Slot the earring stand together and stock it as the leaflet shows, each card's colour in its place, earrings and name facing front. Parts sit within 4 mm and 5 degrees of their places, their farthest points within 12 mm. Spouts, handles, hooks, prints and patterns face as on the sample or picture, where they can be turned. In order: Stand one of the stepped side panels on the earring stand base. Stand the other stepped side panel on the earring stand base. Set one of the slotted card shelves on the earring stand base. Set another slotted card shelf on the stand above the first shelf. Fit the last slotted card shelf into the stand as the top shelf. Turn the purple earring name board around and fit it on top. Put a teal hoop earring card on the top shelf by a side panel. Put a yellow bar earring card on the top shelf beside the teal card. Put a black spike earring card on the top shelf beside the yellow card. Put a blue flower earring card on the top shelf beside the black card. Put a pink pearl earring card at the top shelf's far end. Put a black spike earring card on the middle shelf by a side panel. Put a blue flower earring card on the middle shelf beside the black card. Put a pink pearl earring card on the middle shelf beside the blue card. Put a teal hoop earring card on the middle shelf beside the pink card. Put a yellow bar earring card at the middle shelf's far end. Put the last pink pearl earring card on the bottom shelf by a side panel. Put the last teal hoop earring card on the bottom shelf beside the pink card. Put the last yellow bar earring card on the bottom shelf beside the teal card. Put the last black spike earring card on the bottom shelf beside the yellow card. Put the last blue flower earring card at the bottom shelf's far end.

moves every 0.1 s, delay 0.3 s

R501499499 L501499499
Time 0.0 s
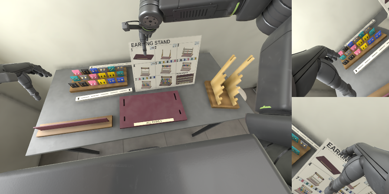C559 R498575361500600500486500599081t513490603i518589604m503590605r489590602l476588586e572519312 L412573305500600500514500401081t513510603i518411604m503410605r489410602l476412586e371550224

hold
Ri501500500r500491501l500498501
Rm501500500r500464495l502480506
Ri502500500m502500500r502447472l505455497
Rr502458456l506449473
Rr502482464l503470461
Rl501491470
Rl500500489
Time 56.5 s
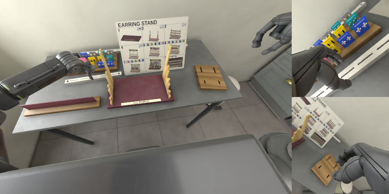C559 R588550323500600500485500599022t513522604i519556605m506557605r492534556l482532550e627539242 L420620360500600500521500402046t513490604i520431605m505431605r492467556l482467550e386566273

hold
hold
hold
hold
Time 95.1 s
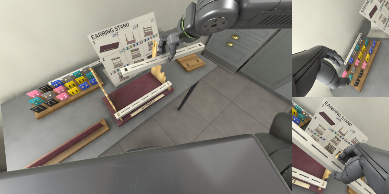C559 R517566330500600500455500589022t513522604i520556605m505556605r492533549l483532545e602517293 L390550295500600500514500401036t513485604i520437605m505436605r491466555l482467550e375538206

R465546491500492501500
R470541492500493501500
R477536494500495501500
R484528496500496501500e480514514
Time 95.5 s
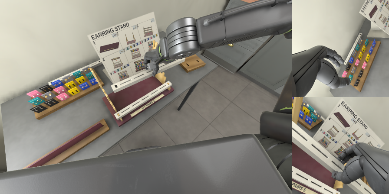C559 R504582328500600500448500585022t513522604i520556605m505556605r492533549l483532545e591519304 L390551295500600500514500401036t513485604i520437605m505436605r491466555l482467550e375538206

R491521497
R496512498500498500500
hold
R500501499
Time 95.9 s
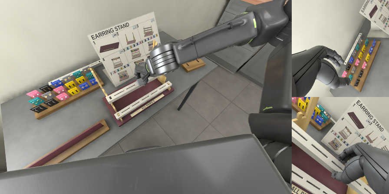C559 R496593326500600500442500582022t513522604i520556605m505556605r492533549l483532545e581526311 L390551295500600500514500401036t513485604i520437605m505436605r491466555l482467550e375538206

hold
hold
R500501501501500501500
R499504502
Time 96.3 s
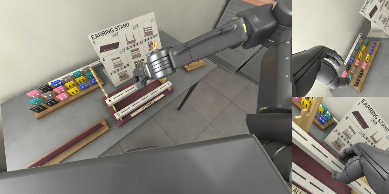C559 R494598326500600500441500580022t513522604i520556605m505556605r492533549l483532545e579527313 L390550295500600500514500401036t513485604i520437605m505436605r491466555l482467550e375538206

R498505503
R498505503
R499503502
hold
hold
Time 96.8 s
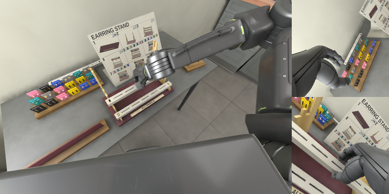C559 R493599326499600500440499580022t513522604i520556605m505556605r492533549l483532545e579528313 L390550295500600500514500401036t513485604i520437605m505436605r491466555l482467550e375538206

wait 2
R501500500
R501502500
R501504499
R501505499
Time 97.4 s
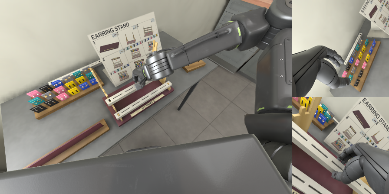C559 R493600327499600500440499580022t513522604i520556605m505556605r492533549l483532545e578529314 L390550295500600500514500401036t513485604i520437605m505436605r491466555l482467550e375538206

R501505499
R501504499
hold
hold
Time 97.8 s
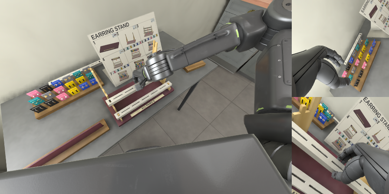C559 R493601327499600500440499580022t513522604i520556605m505556605r492533549l483532545e578529314 L390550295500600500514500401036t513485604i520437605m505436605r491466555l482467550e375538206

hold
hold
R501503499
R501506499
R501509499
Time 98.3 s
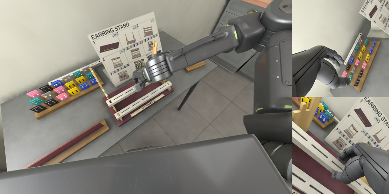C559 R493602327499600500441499580022t513522604i520556605m505556605r492533549l483532545e578530314 L390550295500600500514500401036t513485604i520437605m505436605r491466555l482467550e375538206

R501509500
R501508500
R501508499
R502508499
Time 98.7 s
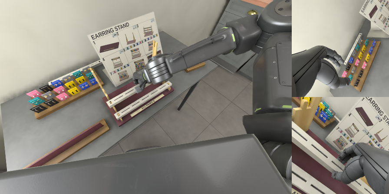C559 R493604327499600500440499580022t513522604i520556605m505556605r492533549l483532545e578532315 L390550295500600500514500401036t513485604i520437605m505436605r491466555l482467550e375538206

R502510499
R502510499500500500500
hold
hold
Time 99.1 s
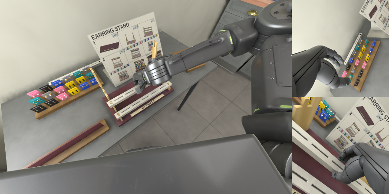C559 R493606328499600501440498580021t513522604i520556605m505556605r492533549l483532545e578533315 L390550295500600500514500401036t513485604i520437605m505436605r491466555l482467550e375538206

hold
Rt502523492i499489497m499488496 L501501507500498500500e499497506
R502507500t501508498i500496499m500496499 L501505516500495500500e497495513
R502506500t500499500i500501500m501500500 L501516528500493499500e495495522
Rt500499500m500501500 L502527538501491499500e492502530
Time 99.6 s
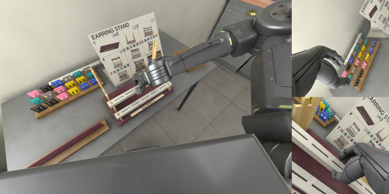C559 R493606328498600501440498580021t513522604i520556605m505556605r492533549l483532545e578534316 L390551295500600500514500401036t513485604i520437605m505436605r491466555l482467550e375538207

R501500499t500499500i499502500m500501500 L501536545501491499500
Rt500499500i500502500m500502500 L501542548502491500500
Rt500495500i500506500m500505500r500500501l500500501 L500545550502491500500
R501497499i500505500m500505500r500500503 L500547551502491500500
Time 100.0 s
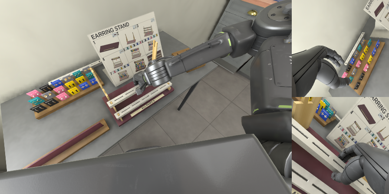C559 R493607327499600501440499580025t513520604i520558605m505557605r492533549l483532545e578534315 L390555302501600500520499402036t513485604i520437605m505436605r491466555l482467550e373537212

R501492499t500497500i500503500l500500501 L500547552502491500500
R501485499l500500503e501487497 L500547552501491501500e504537551
R500479499r500500502 L501547552501491501500e508528551
R502474499 L501545553501491501500e510521549
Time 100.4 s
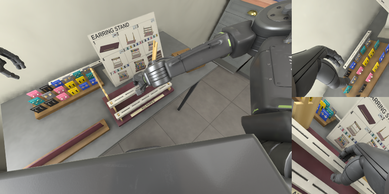C559 R493607327499600501440499580032t513517604i520562605m505561605r492533550l483532546e578534315 L390567316502600501529500404036t513485604i520437605m505436605r491466555l482467550e370547228

R510468500498502499500r500500502l500500501 L502545553501491501500e513520548
R522464501495505499500l500500501 L502544554501491502500e517522549
R539465502492507498500 L503544554501491502500
R554470502491508499500r500500501 L503544554500491502500
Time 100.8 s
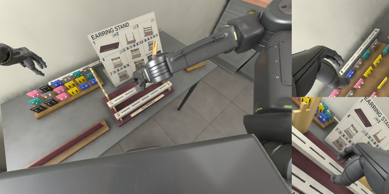C559 R493603327499600501441498580036t513515604i520563605m505563605r492533553l482532548e578530314 L389583333502600501539500408036t513485604i520437605m505436605r491466555l482467550e372558244

R564476500490508499500 L504544552500491502500
R569480498490508500500e562506454 L505543549500491502500
R571482496491508501500r499501501e561513448 L505540542500492502500
R572483494492508502500e557521444 L504536534500493502500
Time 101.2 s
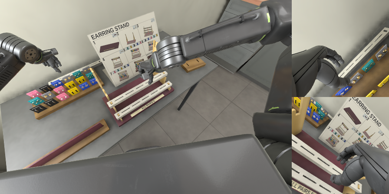C559 R501591327500600496445504583036t513515604i520563605m505563605r492533554l482532549e589523306 L390598351502600501548500412036t513485604i520437605m505436605r491466555l482467550e379565260

R571482492494507502500 L503529524500495501500
R570481491495507503500 L502522514500496501500
R569479490497506503500 L501513507
R569476489498506502500
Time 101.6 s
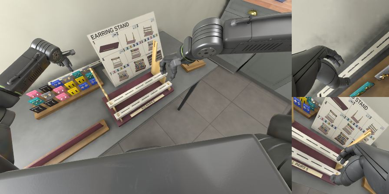C559 R523585327498599485453512587036t513515604i520563605m505563605r492534555l482532550e609526289 L390612367501600500556500417036t513485604i520437605m505436605r491466555l482467550e389572274

R567473489500507502500
R564471490502507501500
R554473492502506500500
R543477494503505499500e505511473 Le501500502
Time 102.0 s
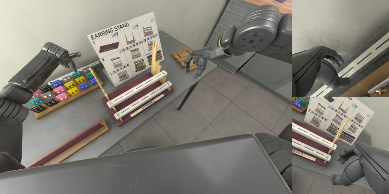C559 R548577324492598481460514591036t513515604i520563605m505563605r491534556l482532550e623540269 L391619372500600499560500420036t513485604i520437605m505436605r491466555l482467550e393574278

R534479495503505499500e503498477 Le501500502
R531480496503505498500e503491477 Le501500502
R535474496504506497500e502485475 Le501500501
R540467497507508495500e501480473 Le501500502
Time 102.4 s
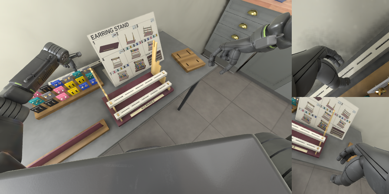C559 R566568322489598485466511593036t513515604i520563605m505563605r491534556l482532550e627550256 L391619372500600500560500420036t513485604i520437605m505436605r491466555l482467550e393574278

R540464498509510494500e499477474
R535466500509510492500e499479479
R525474502507509493500e498481488
R516484503505508494500
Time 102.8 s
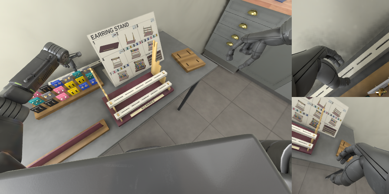C559 R578560321491599490473507596036t513515604i520563605m505563605r491534556l482532550e628546247 L391620372500600500560500420036t513485604i520437605m505436605r491466555l482467550e393574278

R508492502503505496500
R504497500
R501499499501501499500
hold
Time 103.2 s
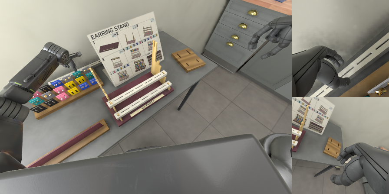C559 R587552322497600498482501598036t513515604i520563605m505563605r491534556l482532550e628540242 L391619372500600500560500420036t513485604i520437605m505436605r491466555l482467550e393574278

hold
hold
hold
hold
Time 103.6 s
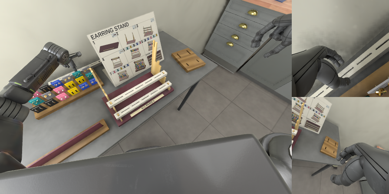C559 R588551322499600500486500599036t513515604i520563605m505563605r491534556l482532550e628539241 L391619372500600500560500420036t513485604i520437605m505436605r491466555l482467550e393574278

hold
R499500498
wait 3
L500502499
L499505499
L499508499
L498509499
L499509499
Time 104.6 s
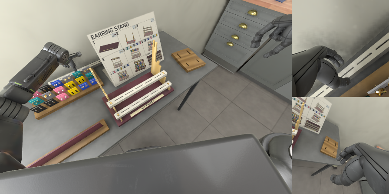C559 R588551322499600500486500599036t513515604i520563605m505563605r491534556l482532550e628539241 L391619372500600500560500420036t513485604i520437605m505436605r491466555l482467550e393574278

L499509499
L500508499
L500508499
hold
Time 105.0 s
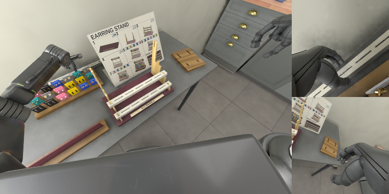C559 R588551322500600500486500599036t513515604i520563605m505563605r491534556l482532550e628539241 L390622372500600500560500420036t513485604i520437605m505436605r491466555l482467550e393575278

hold
hold
hold
Lt500497500i500503500m500503500
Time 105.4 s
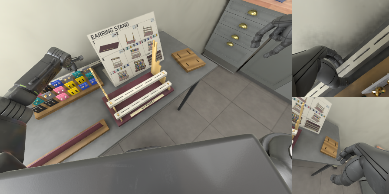C559 R588551322500600500486500599036t513515604i520563605m505563605r491534556l482532550e628539241 L390625372500600500560500420036t513485604i520437605m505436605r491466555l482467550e394576278

Lt500495500i500505500m500505500
Li500505500m500505500
Lt500496500i500505500m500505500
Lt500496500i500505500m500505500
Lt500501500i500503500m500503500
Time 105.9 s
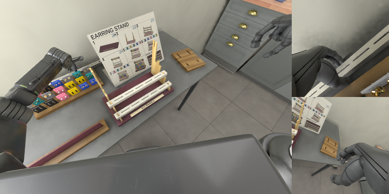C559 R588551322500600500486500599036t513515604i520563605m505563605r491534556l482532550e628539241 L390625372500600500560500420031t513483604i520439605m505439605r491466555l482467550e394576278

Lt501489497i499505498m500505497r500500499l500500499
Lt502476492i498510496m500510495r500500497l500500498
Lt504467487i498514495m500514494l501500498
Lt503469487r500500498l501500498
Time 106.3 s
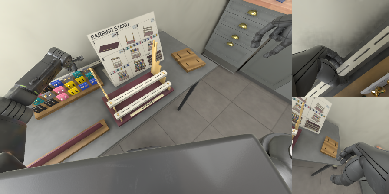C559 R588551322499600500486500599036t513515604i520563605m505563605r491534556l482532550e628539241 L390625372500600500560500420025t513481605i520443606m505443606r491466555l482467550e394576278

Li498516495m499515494r500500498l501499498
Lr500500498
Lt503471488r500500498l500500498
hold
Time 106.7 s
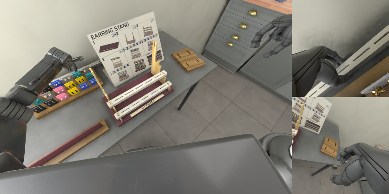C559 R588551322500600500486500599036t513515604i520563605m505563605r491534556l482532550e628539241 L390625372500600500560500420022t513478604i520444605m506444605r491466552l482467548e394576278

Lm499516493r500500498l500500498
Ll501502500
hold
Ll501501501
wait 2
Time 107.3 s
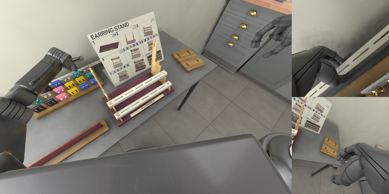C559 R588551322500600500486500599036t513515604i520563605m505563605r491534556l482532550e628539241 L390625372500600500560500420021t513478604i520444605m505444605r492466549l482467545e394576278

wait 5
L500492499
L500482499501499500500
L502468499
R500499499 L505456498502499500500
L509445497502499500500e492480500
L513438495503498500500e490473500
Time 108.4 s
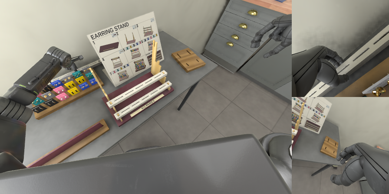C559 R588551322500600500486500599036t513515604i520563605m505563605r491534556l482532550e628539241 L390624372500600500560500420021t513478604i520444605m504444605r492466549l483468545e394576278

L518433494503498500500e490464502
L520432493504498500500e490457503
L522432492504498499500e491453501
Re500500501 L524433491505498499500e493445501
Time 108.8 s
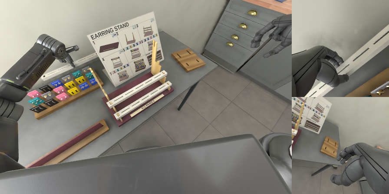C559 R588551322500600500486500599036t513515604i520563605m505563605r491534556l482532550e628539241 L392610372500600502561502421021t513478604i520444605m504444605r492466549l483468545e391570278

L526434491505498499500e497437499
L526435489505498499500e500433498
L527436488505498499500e504435496
L529436486505498499500e508437494
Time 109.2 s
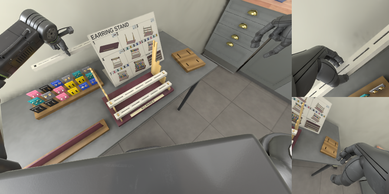C559 R588551322500600500486500599036t513515604i520563605m505563605r491534556l482532550e628539241 L400586370500600508563506422021t513478604i520444605m504444605r492466549l483468545e387555278

L531437485505498499500e512440493
L533439485505499499500e515442492
L535440484505499499500e518445491
L537442483505500499500e521447489
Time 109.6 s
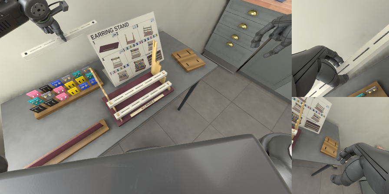C559 R588551322500600500486500599036t513515604i520563605m505563605r491534556l482532550e628539241 L409565367500599514564511424021t513478604i520444605m504444605r492466549l483468545e388534276

L539444481505500499500e524449488
L542447480504500499500e527452487
L545450478503501499500e529454486
L548454477503501499500e534453484
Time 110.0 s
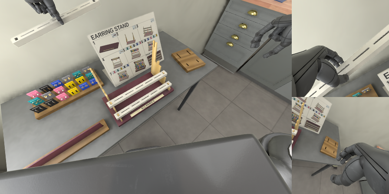C559 R588551322500600500486500599036t513515604i520563605m505563605r491534556l482532550e628539241 L421545363501598520565515426021t513478604i520444605m504444605r492466549l483468545e393516273

L552460475502502499500e539453481
L555466473501503499500e544454479
L558476472499503500500e547458479
L560487472497503500500e545468486
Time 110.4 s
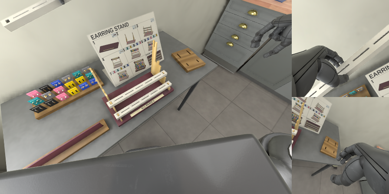C559 R588551322500600500486500599036t513515604i520563605m505563605r491534556l482532550e627539241 L435528356502597524565517426021t513478604i520444605m504444605r492466549l483468545e402500269

L559503472495503501500e544475491
L557517474493504501500e543482496
L552532478491504501500e538489504
L546543481490503501500e533496512
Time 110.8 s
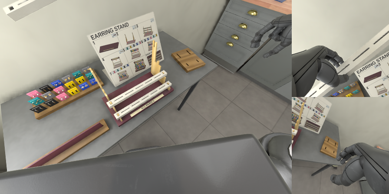C559 R588551322500600500486500599036t513515604i520563605m505563605r491534556l482532550e627539241 L454520348503597524563517424021t513478604i520444605m504444605r492466549l483468545e416486262

L539553484491502501500e528502518
L532559487492502501500e526506522
L525563490492501501500e520512527
L520565492493501501500e518516530
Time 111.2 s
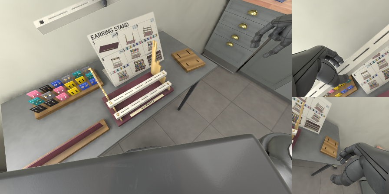C559 R588551322499600500486500599036t513515604i520563605m505563605r491534556l482532550e627539241 L472528340502599515560511420021t513478604i520444605m504444605r492466549l483468545e429481263

L516566493494501501500e518518531
L512567495496501501500e519519529
L509566496497501500500e520519528
L506564497498500500500e515524531
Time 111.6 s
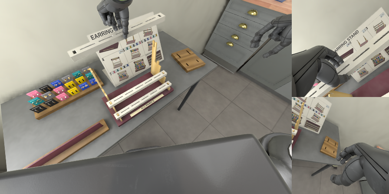C559 R588551322500600500486500599036t513515604i520563605m505563605r491534556l482532550e627539241 L482549337500600506558505419021t513478604i520444605m504444605r492466549l483468545e437484270

L504556497498500500500e508527531
L501548497
L500537498
L500528498
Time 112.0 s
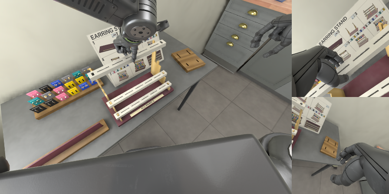C559 R588551322499600500486500599036t513515604i520563605m505563605r491534556l482532550e627539241 L486571336499600502558502418021t513478604i520444605m504444605r492466549l483468545e443490280

L500517498
hold
hold
hold
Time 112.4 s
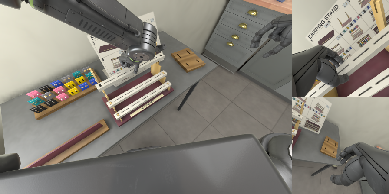C559 R588551322499600500486500599036t513515604i520563605m505563605r491534556l482532550e627539241 L486585335499600501558501418021t513478604i520444605m504444605r492466549l483468545e445497287

hold
L497501501
L496503502500500499500e493507505
L495504503e489510508
L495504503e488511508
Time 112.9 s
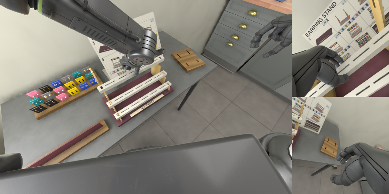C559 R588551322499600500486500599036t513515604i520563605m505563605r491534556l482532550e627539241 L487587335499600501558501418021t513478604i520444605m504444605r492466549l483468545e445499288

L496503502
hold
hold
L499499499
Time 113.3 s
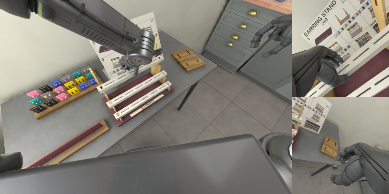C559 R588551322499600500486500599036t513515604i520563605m505563605r491534556l482532550e627539241 L485589336500600501558501418021t513478604i520444605m504444605r492466549l483468545e443501290

hold
hold
hold
hold
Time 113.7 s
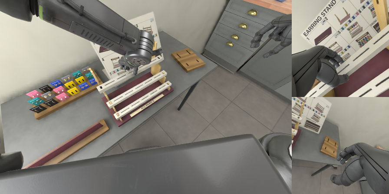C559 R588551322499600500486500599036t513515604i520563605m505563605r491534556l482532550e627539241 L485589337500600501558501418021t513478604i520444605m504444605r492466549l483468545e442502291

L499500498500501499500
L499501498
L499503498
L499505499
L499506499
hold
